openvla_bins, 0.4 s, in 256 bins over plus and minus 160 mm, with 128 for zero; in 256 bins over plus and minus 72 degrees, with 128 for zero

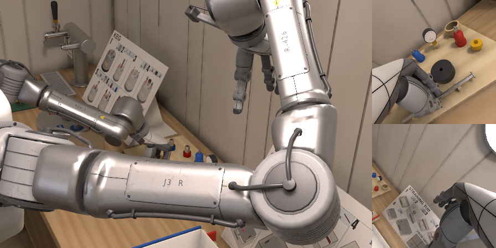R 128 -53 1032, -3 88 48, 68 -33 65, 104, tips 9 -10 133, 25 112 135, 7 113 135, -11 113 131. L -95 147 1711, -14 90 42, -86 11 -50, 3, tips 17 -40 134, 26 -59 136, 7 -59 135, -11 -46 60. Base. Camera 980, 3 -88 -48

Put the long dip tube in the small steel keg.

128 128 128 128 128 128 255 128 128 128 128 128 128 128 128 128 128 128 128 129 107 117 124 124 123 1 128 128 128 128 128 128 128 128 128 128 128 128 128 128 128
